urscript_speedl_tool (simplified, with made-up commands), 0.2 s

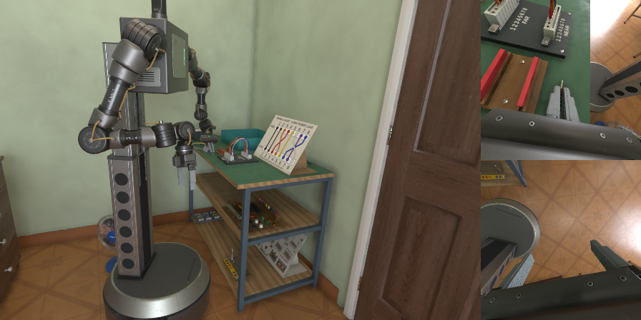R -189 406 1001, 10 98 -20, 52 -22 -82, 110. L -165 470 1755, 29 71 -64, -91 0 -41, 5. Base. Camera 1265, 1 28 96, 100 -5 0

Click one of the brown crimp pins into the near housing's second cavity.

right: speedl(in_tool([0.000, 0.000, 0.000, 0.00, 0.00, 0.00]), a=5)
right: rq_move(0)
left: speedl(in_tool([0.036, 0.000, -0.045, 0.00, 0.00, 0.00]), a=5)
left: rq_move(255)
set_base([0.000, 0.000, 0.00])
